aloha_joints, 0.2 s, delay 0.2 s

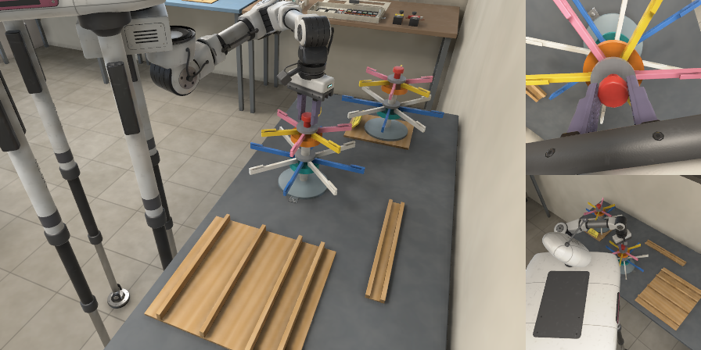R joints -33 101 73 125 71 98 53, 558 -193 1023, 0 0 -100, -53 85 0, 32. Torso joints 627. Base. Camera 206 -1047 1538, 20 77 -61, 97 -26 -1
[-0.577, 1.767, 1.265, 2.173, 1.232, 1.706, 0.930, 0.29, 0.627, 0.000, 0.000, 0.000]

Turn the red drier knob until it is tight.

[-0.573, 1.754, 1.259, 2.174, 1.241, 1.720, 1.837, 0.00, 0.626, 0.000, 0.000, 0.000]
